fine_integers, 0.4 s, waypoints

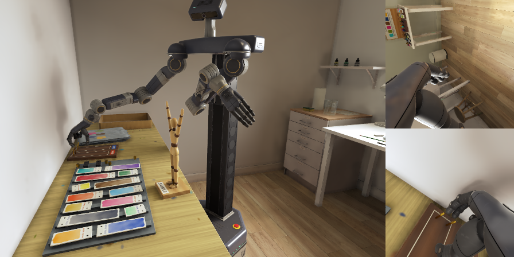R 607 -449 83, 0 0 -100, 87 -49 0, 56, tips 15 11 124, 23 83 125, 6 83 125, -10 40 66, -21 39 59. L 200 341 312, -70 29 -65, -58 -76 29, 96, tips 15 12 123, 21 -106 124, 4 -106 125, -13 -107 122, -28 -104 102. Base. Camera 1049 868 533, -69 -67 -27, -70 71 1
60654,-44916,8279,-27067,-15880,17,5640,1524,1120,12429,2328,8257,12490,595,8263,12502,-982,3994,6617,-2140,3924,5942,19955,34133,31204,26386,-10881,-13121,9600,1504,1201,12308,2110,-10568,12423,401,-10622,12529,-1255,-10689,12155,-2815,-10437,10222,0,0,0

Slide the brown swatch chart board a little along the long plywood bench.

60272,-48202,8202,-27492,-15251,-20,5600,1540,1161,12415,2321,8270,12474,591,8269,12497,-996,4001,6562,-2118,3925,5943,19947,34156,31218,26377,-10879,-13118,9600,1504,1201,12308,2110,-10568,12423,401,-10621,12529,-1255,-10689,12155,-2815,-10437,10222,-2,11,-1
